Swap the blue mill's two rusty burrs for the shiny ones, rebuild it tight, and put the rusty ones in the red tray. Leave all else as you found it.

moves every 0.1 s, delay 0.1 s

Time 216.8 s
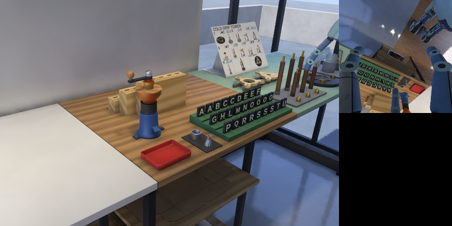C525 R625566478500600500423500436142t500418647i571541647m429541647e619485392

hold
B501501500
B505505500
B510510500
B515515500
B520520500
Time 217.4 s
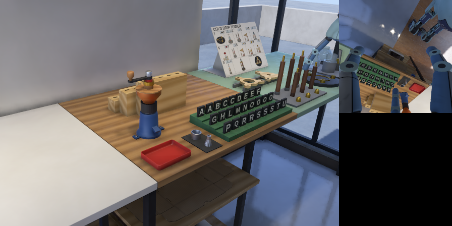C525 R622566478499600500423500436142t500418647i571541647m429541647e614485393

B524524500
B528527500
B531531500
B533533500
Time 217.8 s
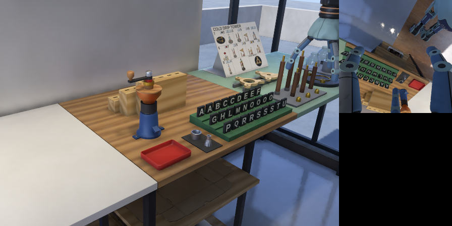C525 R606566480499600500423500436142t500418647i571541647m429541647e597485395

B535535500
B537536500
B537536499
B538537499
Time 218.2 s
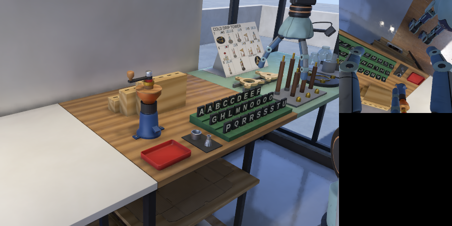C525 R585566482499600500423500436142t500418647i571541647m429541647e576485397

B538537500
B536536500
B534533500
B530530500
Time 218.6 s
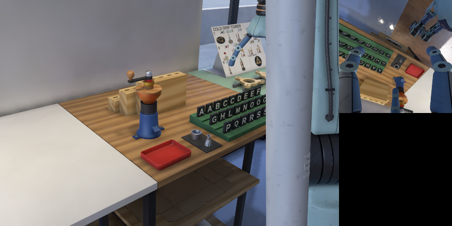C525 R562566484500600500423500436142t500418647i571541647m429541647e554485399

B527527500
B524524500
B520519500
B516516500
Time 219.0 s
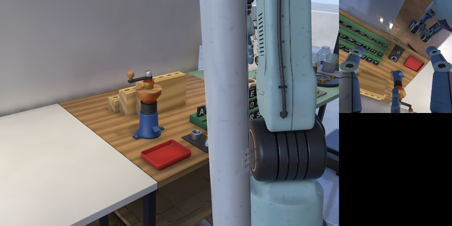C525 R546566486500600500423500436142t500418647i571541647m429541647e539485401

B511511500
hold
hold
hold
